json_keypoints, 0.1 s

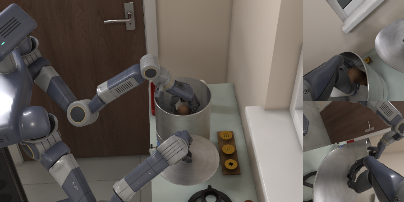R 527 -304 302, 50 2 -87, -4 100 0, 24, tips 15 26 124, 24 64 125, 6 66 124, -10 43 56, -22 41 51. L 590 -102 294, -1 0 -100, -96 28 1, 41, tips 14 -19 124, 24 -76 125, 6 -74 125, -10 -40 64, -21 -40 58. Base. Camera 161 -1295 1569, 18 70 -69, 95 -30 -5
{"right": {"points": [466.4, -306.1, 406.0, 527.5, -325.6, 302.2, 525.7, -282.1, 302.1], "thumb": [15.3, 26.4, 124.2], "index": [24.0, 64.1, 125.1], "middle": [6.2, 65.8, 124.1], "ring": [-10.0, 42.9, 55.9], "little": [-21.8, 41.4, 50.8]}, "left": {"points": [590.6, -102.6, 413.9, 560.5, -93.8, 294.1, 618.9, -110.9, 293.6], "thumb": [13.7, -19.2, 124.1], "index": [23.9, -75.7, 125.4], "middle": [6.3, -74.4, 124.8], "ring": [-9.9, -39.8, 64.4], "little": [-21.2, -39.6, 57.7]}, "base": [0.0, 0.0, 0.000]}

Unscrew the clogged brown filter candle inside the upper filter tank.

{"right": {"points": [466.7, -305.9, 406.6, 527.4, -318.2, 302.8, 526.3, -289.2, 302.7], "thumb": [14.7, 41.4, 120.2], "index": [22.7, 59.7, 124.0], "middle": [5.3, 55.9, 120.4], "ring": [-10.1, 42.5, 56.0], "little": [-21.3, 41.2, 50.9]}, "left": {"points": [590.0, -103.3, 414.2, 567.6, -106.4, 294.3, 611.9, -98.8, 294.2], "thumb": [18.8, -54.1, 112.7], "index": [22.0, -55.7, 120.9], "middle": [5.7, -57.4, 119.3], "ring": [-9.9, -39.8, 61.5], "little": [-20.6, -39.6, 55.4]}}
